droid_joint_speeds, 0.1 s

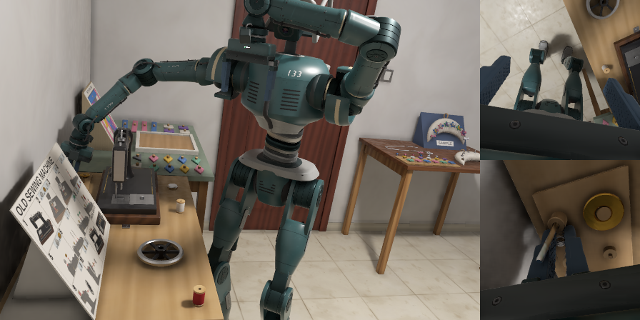R joints 42 81 -87 63 -82 38 -54, 318 -681 23, 12 -17 -98, -56 80 -21, 12. L joints 127 20 -97 89 -56 97 -111, 414 44 486, 0 0 -100, 0 -100 0, 110. Torso joints 447. Base. Camera 1323 478 641, -86 -40 -32, -46 88 13

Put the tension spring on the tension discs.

[0.00, -0.01, 0.00, -0.01, 0.01, 0.00, -0.01, 1.00, 0.00, -0.01, 0.00, -0.01, 0.00, 0.00, 0.00, 0.00, 0.001, 0.000, 0.000, 0.00]
